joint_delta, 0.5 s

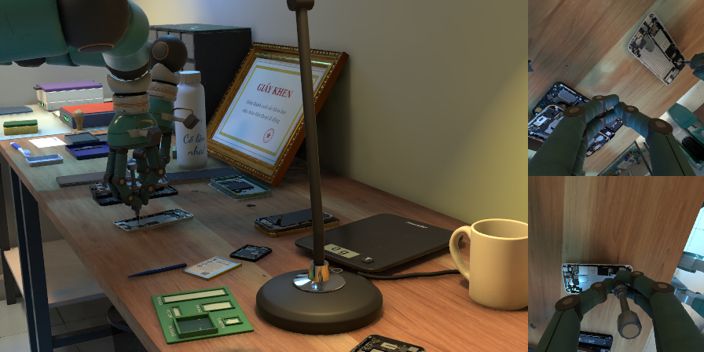R joints 116 53 -91 100 95 -74 -122, 504 -90 57, 0 0 -100, -97 -24 0, 3, tips 0 -9 145, 12 9 146, -12 13 145. L joints 107 35 -73 60 -77 93 -91, 562 49 56, -29 -12 -95, -70 -65 29, 0, tips 0 6 145, 12 -4 146, -12 -3 146. Torso joints 382. Base. Camera 172 -1256 391, 43 87 -25, 90 -45 -2

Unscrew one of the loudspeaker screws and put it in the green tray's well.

R495496508495496493174497t500521489i500489495m500478489 L502501501501500501501500t500498499i500502499m500502500 T499 B500500500
